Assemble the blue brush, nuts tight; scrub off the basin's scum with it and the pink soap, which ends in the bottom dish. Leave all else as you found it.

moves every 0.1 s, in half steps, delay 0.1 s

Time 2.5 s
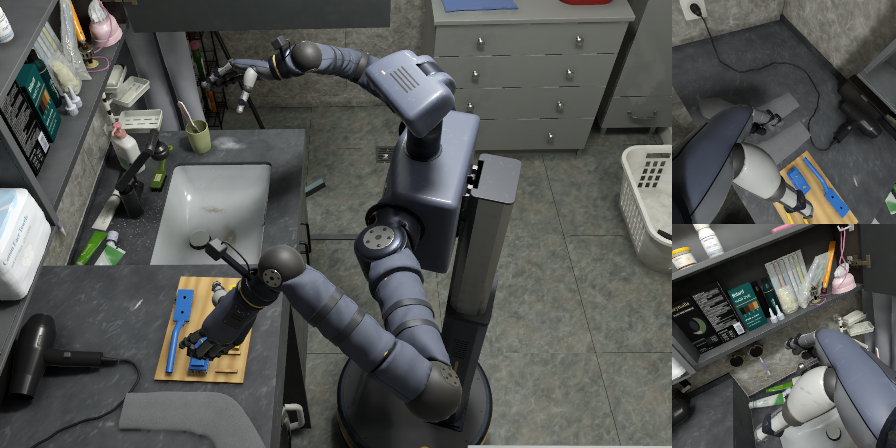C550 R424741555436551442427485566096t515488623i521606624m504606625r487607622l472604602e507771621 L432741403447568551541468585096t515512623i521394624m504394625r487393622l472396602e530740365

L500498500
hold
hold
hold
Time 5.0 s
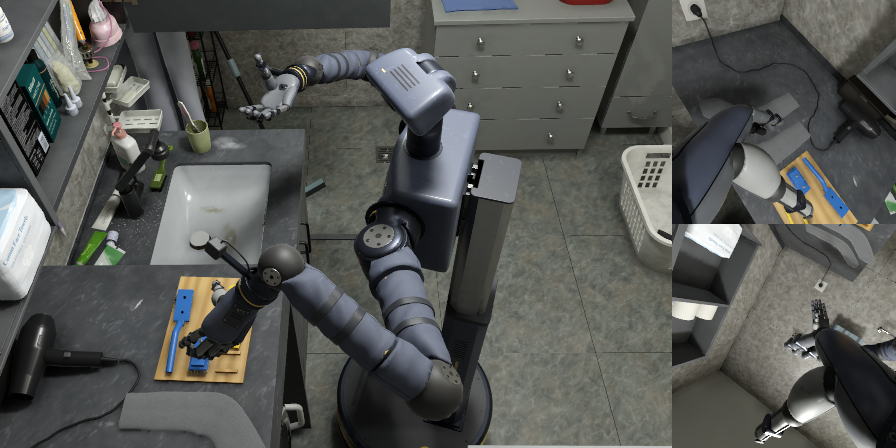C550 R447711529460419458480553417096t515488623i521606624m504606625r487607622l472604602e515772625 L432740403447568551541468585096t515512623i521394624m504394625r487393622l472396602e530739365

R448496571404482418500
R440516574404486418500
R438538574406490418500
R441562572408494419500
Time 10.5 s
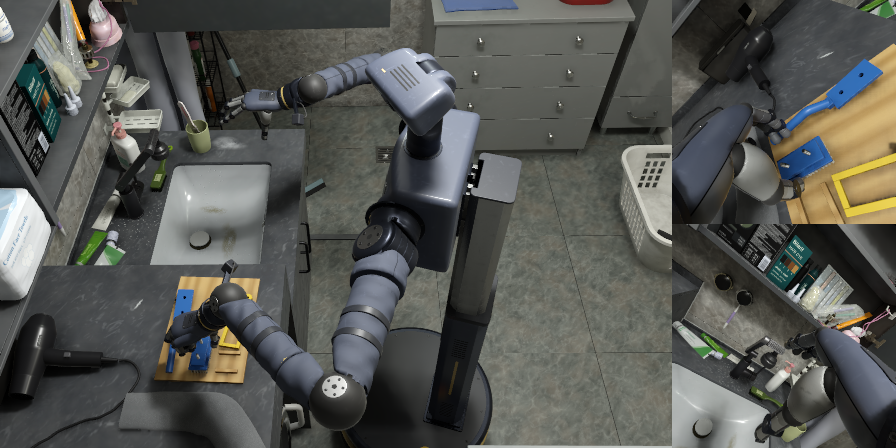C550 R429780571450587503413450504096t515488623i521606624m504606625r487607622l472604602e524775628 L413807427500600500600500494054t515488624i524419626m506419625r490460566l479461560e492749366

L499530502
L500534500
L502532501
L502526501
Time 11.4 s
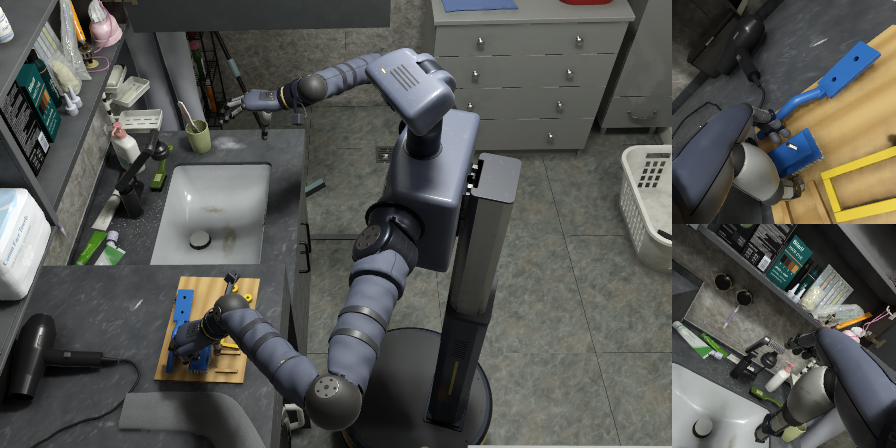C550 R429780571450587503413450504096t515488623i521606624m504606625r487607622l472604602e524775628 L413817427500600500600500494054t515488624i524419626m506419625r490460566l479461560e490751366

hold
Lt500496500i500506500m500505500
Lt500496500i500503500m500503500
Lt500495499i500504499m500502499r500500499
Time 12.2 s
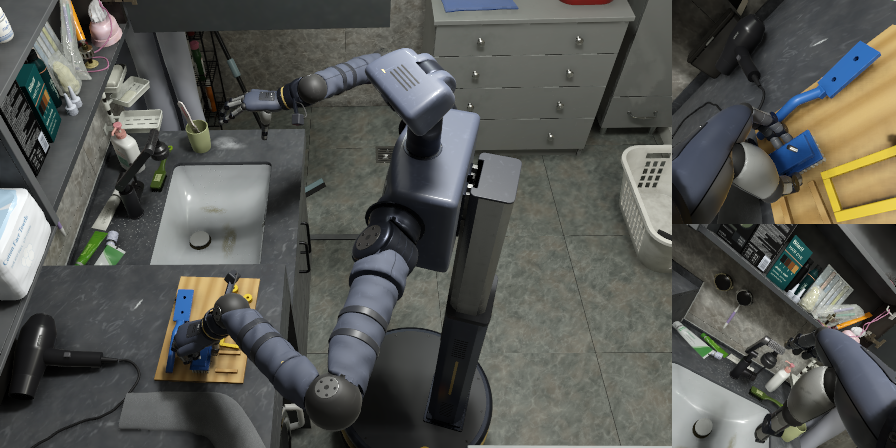C550 R429780570450587503413450504096t515488623i521606624m504606625r487607622l472604602e524775628 L413817427500600500600500494037t515481624i524429625m506429625r490460564l479461558e490751366

Lr500500497
Lr500500497l500500498
Lt502482496i499509498m499508497r500500497l500500498
L500498500t502485498i499508499m499507498l500500498
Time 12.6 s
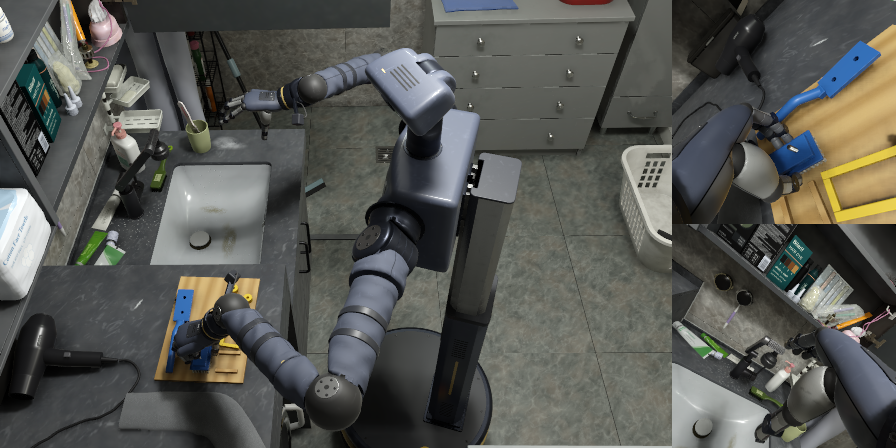C550 R429780571450587503413450504096t515488623i521606624m504606625r487607622l472604602e524775628 L413817427500600500600500494037t515481624i524430625m507429625r490460561l479461555e490751366

L500484500t501486498i499507499m499506498r500499497l500499498
L500466500t501487498l500499498
L501442503t501488498i499506499m500505499
L501428509t501490499m500504499r499499499l500499499
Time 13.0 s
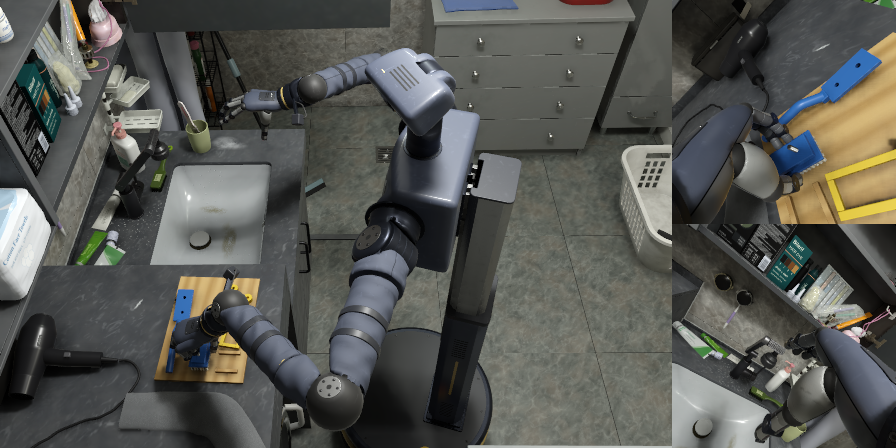C550 R429780570450587503413450504096t515488623i521606624m504606625r487607622l472604602e524775628 L413812427500600500600500494037t515482625i524429626m506429625r491459558l479460552e491750366

L500444542t501491499i499505499r499499499l500499499
L499474582m500503499
L498498609t500492499i500504499r500498499
R497500501498500499500 L496506619500498500500e393570558
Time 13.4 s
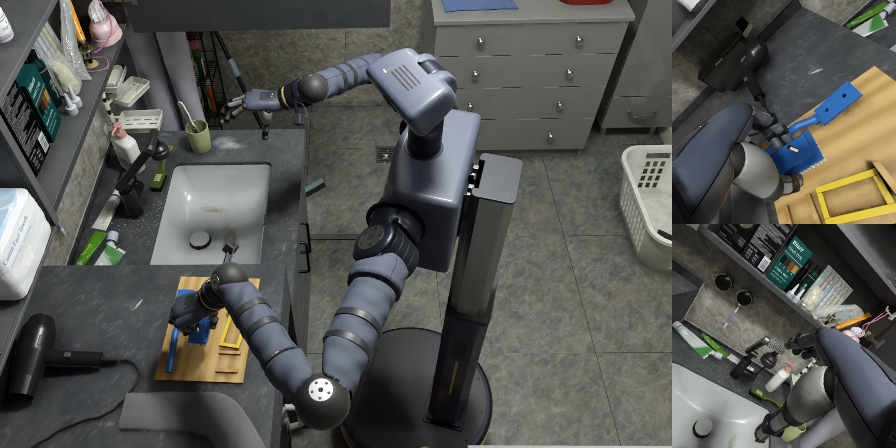C550 R430779570450587503413450504096t515488623i521606624m504606625r487607622l472604602e524775628 L413802439500600500600500494038t515482625i523429626m506429625r490458557l478459551e485754368

L497508622r500499500e388562577
R502500501 L499508618
L502522592
L502536562t501491499i499505499m500504499
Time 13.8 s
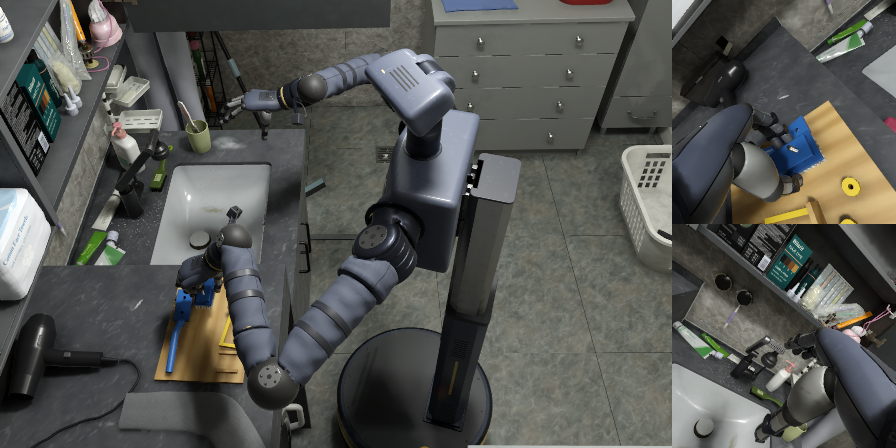C550 R429780571450587502413450504096t515488623i521606624m504606625r487607622l472604602e524775628 L413804464500600500600500495038t515482625i524429626m506429625r490457556l478459551e462768383

L500544530
L501540509
L501524498
L501508498
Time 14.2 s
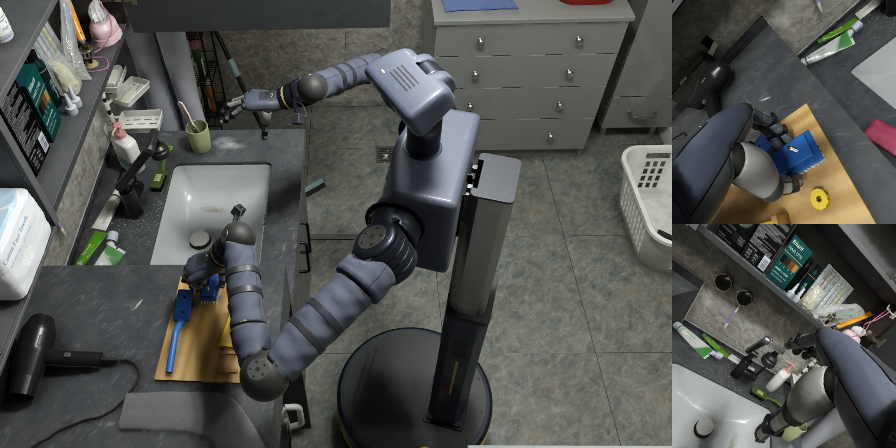C550 R429779570450587502413450504096t515488623i521606624m504606625r487607622l472604602e524775628 L413813470500600500600500495038t515482625i524429626m506429625r490457556l478459551e457774390

hold
hold
L500502500
L500506500
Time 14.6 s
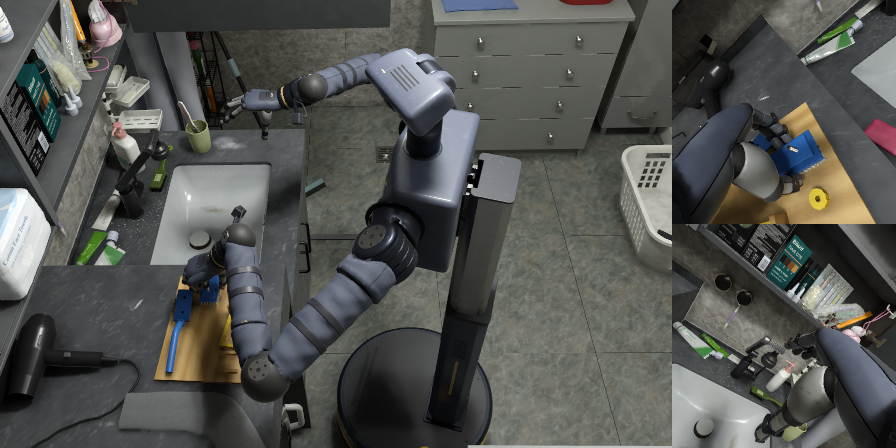C550 R429780571450587502413450504096t515488623i521606624m504606625r487607622l472604602e524775628 L413813469500600500600500495038t515482625i524429626m506429625r490457556l478459551e457775390

L500510500497500501500
L500512500
L498512499498500499500
L498508499
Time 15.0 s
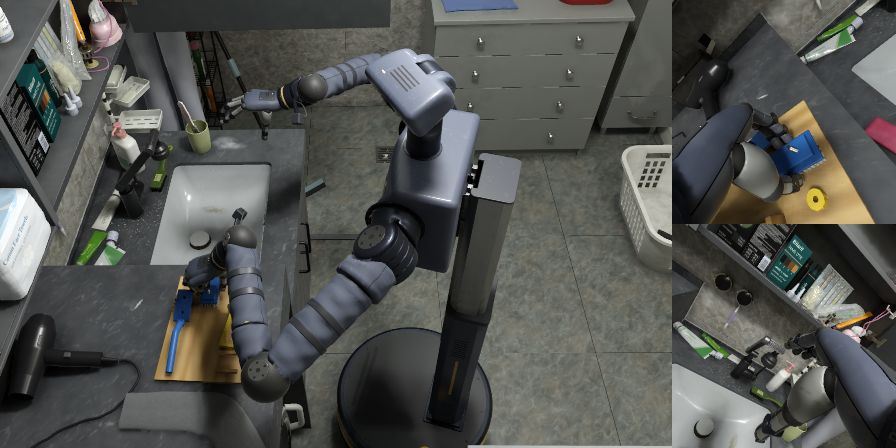C550 R429780570450587502413450504096t515488623i521606624m504606625r487607622l472604602e524775628 L413816469500600499600500495038t515482625i524429626m506429625r490457556l478459551e457776390

hold
hold
hold
Lt500495499i500503499m500502499
Lt500499500i500501500m500501500
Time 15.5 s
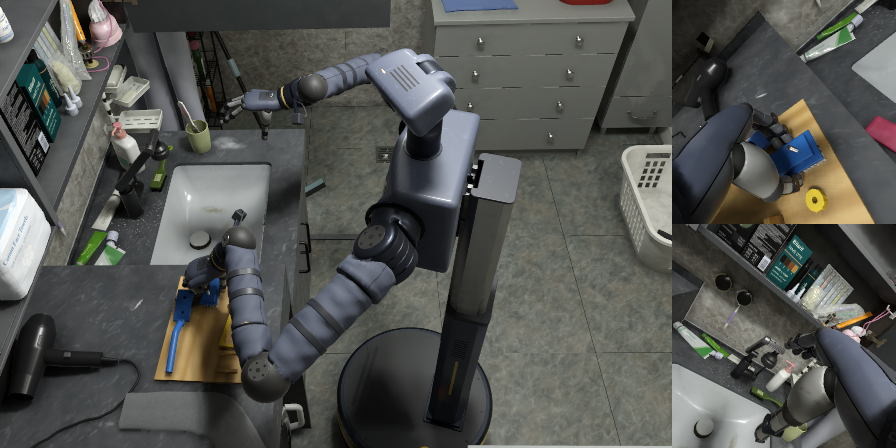C550 R429779570450587502413450504096t515488623i521606624m504606625r487607622l472604602e524775628 L412816469500600499600500495038t515482625i524429626m506429625r490457556l478459551e457776390

L500500500t500501500i500499500m500499500
Lt500502500i500497500m500497500
Lt500504500i500496500m500496500
Lt500505500i500493500m500493500r500501502l500501501
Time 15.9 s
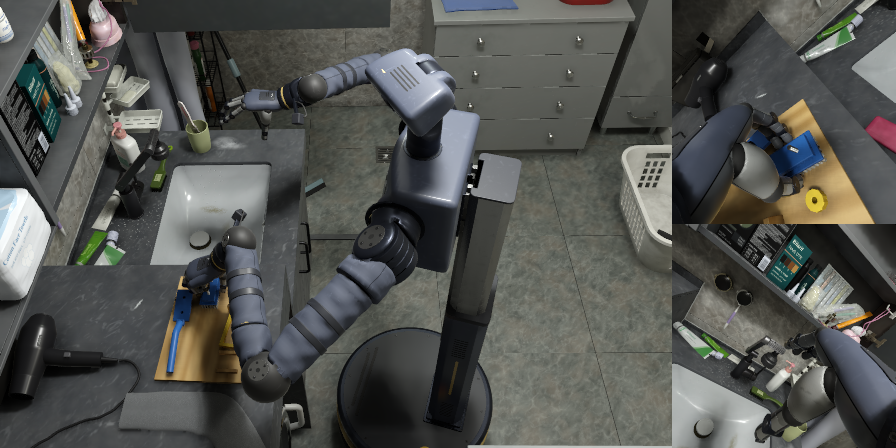C550 R429779570450587502413450504096t515488623i521606624m504606625r487607622l472604602e524775628 L412816469500600499600500495042t515484625i524427626m506427625r490457556l478459551e457776390

Lt500502500m500495500l500501503
Lt500499500r500502506l500501503
Lr500500504l501501505
Lr500501503l500500503
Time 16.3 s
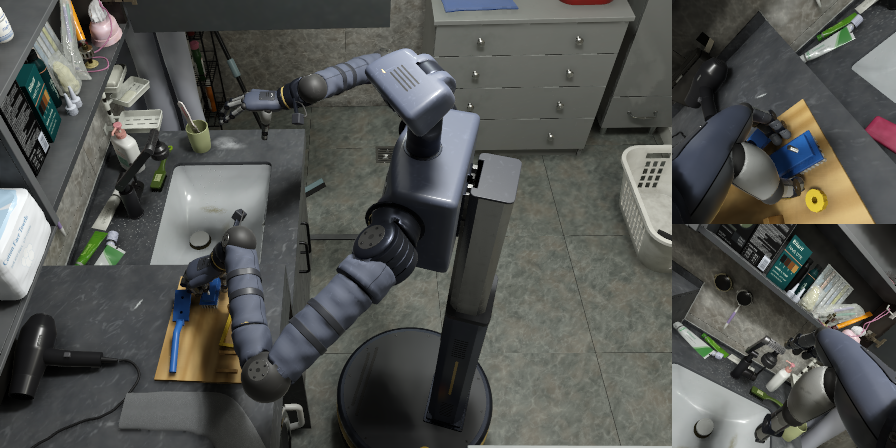C550 R429779570450587502413450504096t515488623i521606624m504606625r487607622l472604602e524775628 L412816469500600499600500495050t515487625i524421626m506421625r490459560l478460554e457776390

L500492500r500500502l500500503
L500476500r500500502l500500502
L502456494t500505500i500494500m500494500r500500502
L503442480500504500500r500500502
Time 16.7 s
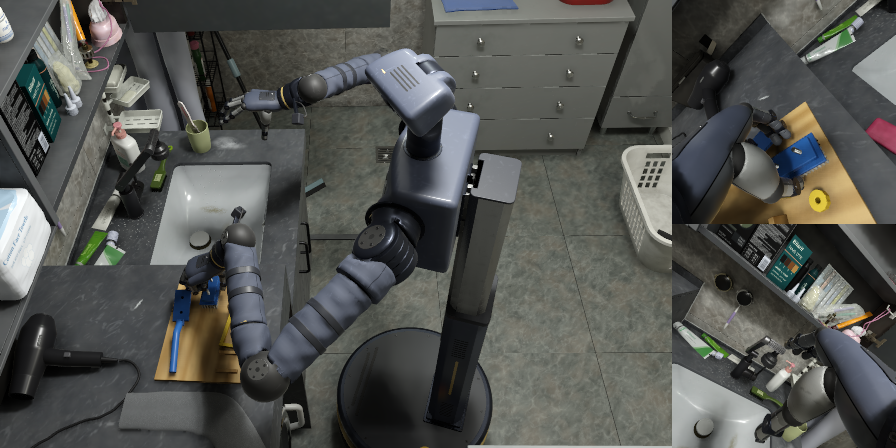C550 R429780570450587502413450504096t515488623i521606624m504606625r487607622l472604602e524775628 L412813469500600499600500495049t515486625i524421626m506421625r490459563l478460558e457775390

L512448453500508500500l501500501
L530476420500512500500r500500502
L551500403503514499500r500501501
L570506410503514499500l500501501
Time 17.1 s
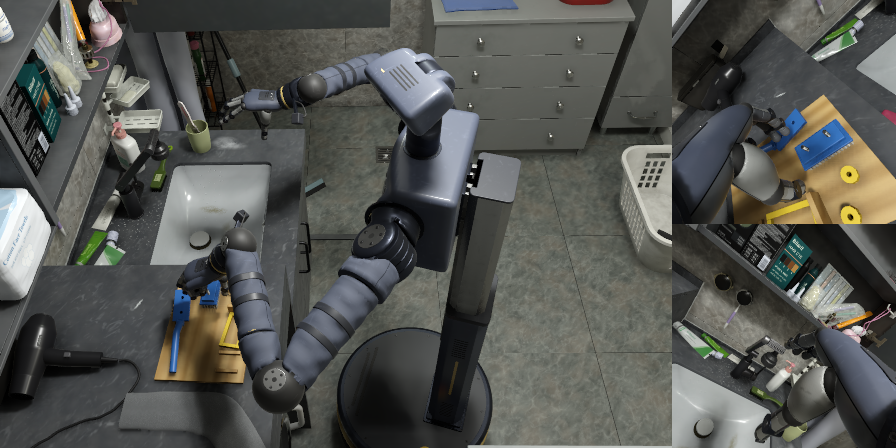C550 R429780571450587502413450504096t515488623i521606624m504606625r487607622l472604602e524775628 L416805457500600499599500489060t515490625i524415626m506416625r490459565l479460559e465768381

L573506432502510501500
L552506459500506500500
L529506478501504498500
L510504491
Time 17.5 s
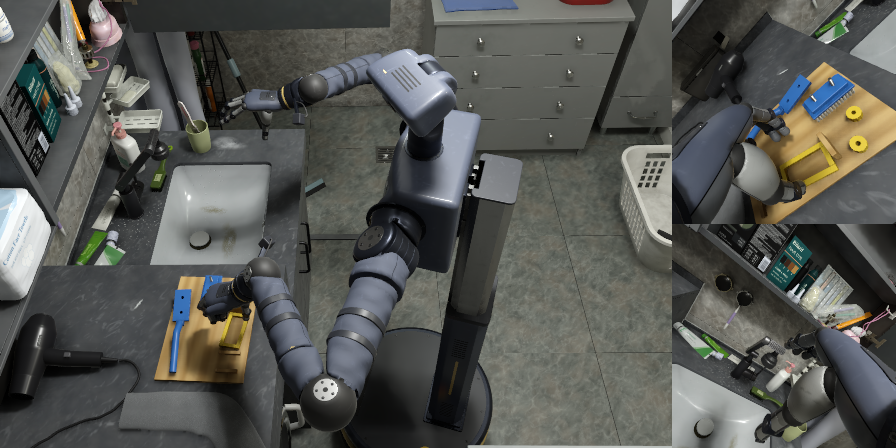C550 R430779570450587502413450504096t515488623i521606624m504606625r487607622l472604602e524775628 L429807444499600500598501482060t515491625i524415626m506415625r490460566l479461560e487753367

L501502496
hold
hold
L500512500
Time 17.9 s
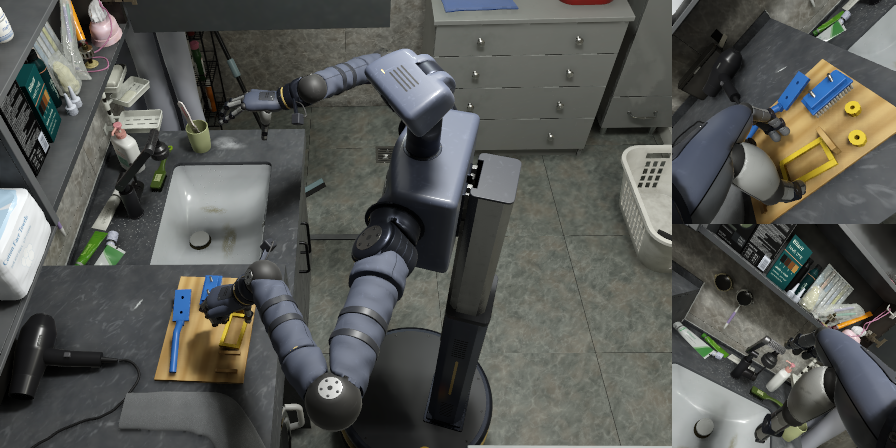C550 R429780570450587502413450504096t515488623i521606624m504606625r487607622l472604602e524775628 L430807443500600500598500481060t515491625i524415626m506415625r490460566l479461560e490750366

L500528500
L500538500
L498540499
L498536499
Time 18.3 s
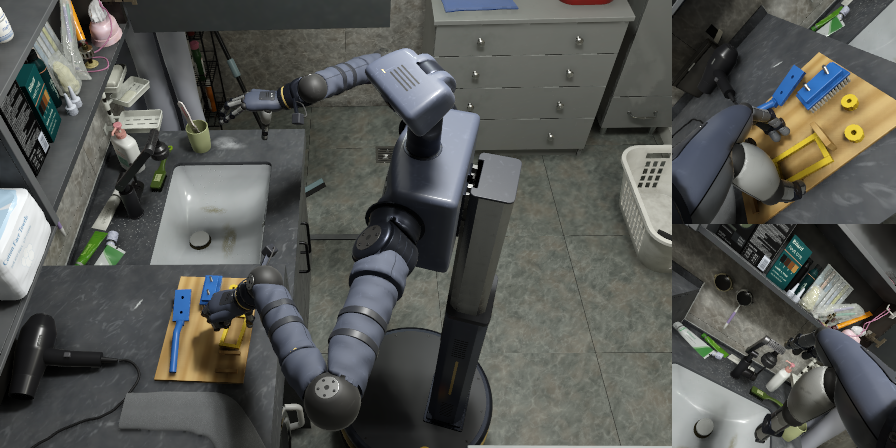C550 R429780570450587502413450504096t515488623i521606624m504606625r487607622l472604602e524775628 L430813443500600500598500482060t515491625i524415626m506415625r490460566l479461560e489751366

L500530500
L502516501
hold
hold
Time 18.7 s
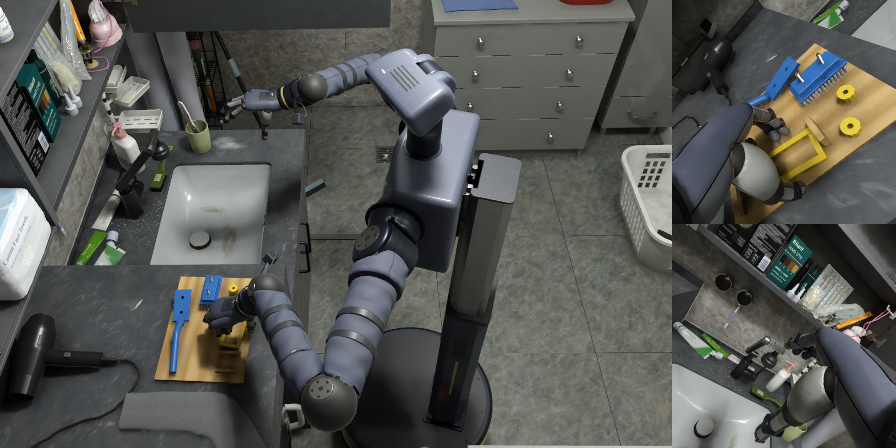C550 R429779570450587502413450504096t515488623i521606624m504606625r487607622l472604602e524775628 L430818443500600500598500481060t515491625i524415626m506415625r490460566l479461560e488753367

hold
L500502500
L500504500
L500506500
L500506500
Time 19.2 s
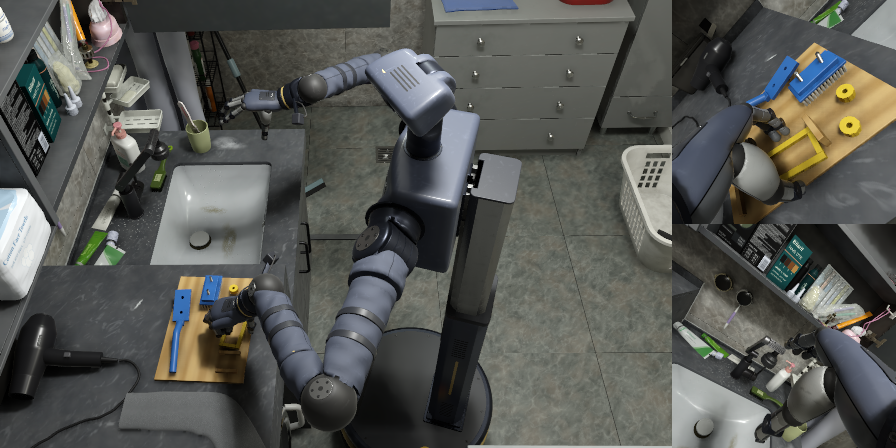C550 R429779570450587502413450504096t515488623i521606624m504606625r487607622l472604602e524775628 L430819443500600500598500482060t515491625i524415626m506415625r490460566l479461560e488753367

L500506500
L500506500
L500506500
L500508500
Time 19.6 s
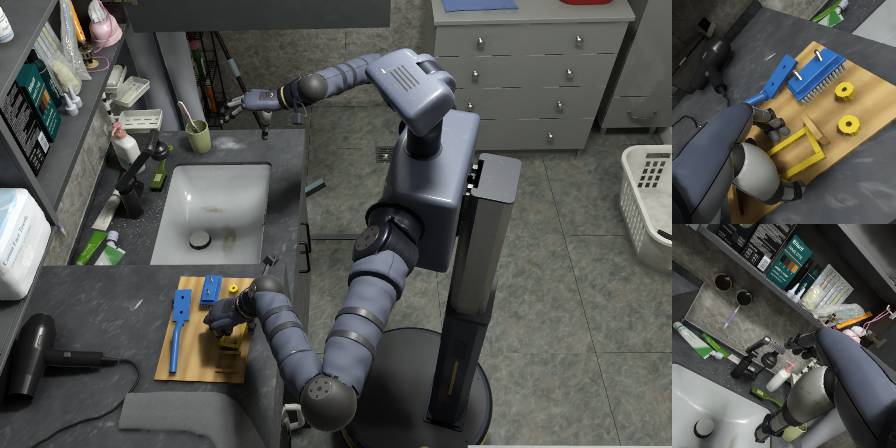C550 R429779570450587502413450504096t515488623i521606624m504606625r487607622l472604602e524775628 L430820443500600500598500482060t515491625i524415626m506416625r490460566l479461560e488753367

hold
L498500499500500500500
hold
hold
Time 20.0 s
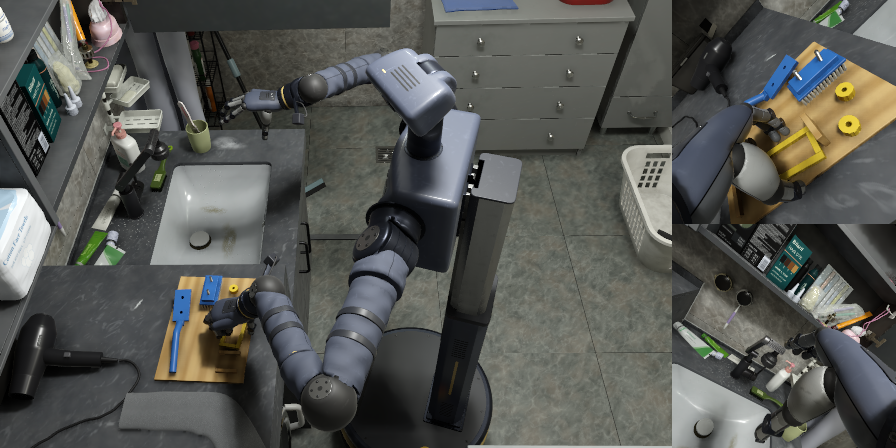C550 R430780570450587502413450504096t515488623i521606624m504606625r487607622l472604602e524775628 L430820443499600500598501482060t515491625i524415626m506416625r490460566l479461560e488753367

Lm500499500
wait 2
L502500501
L502500501501500498500t500497500i500503500m500504500
Lt500490500i500511500m500510500
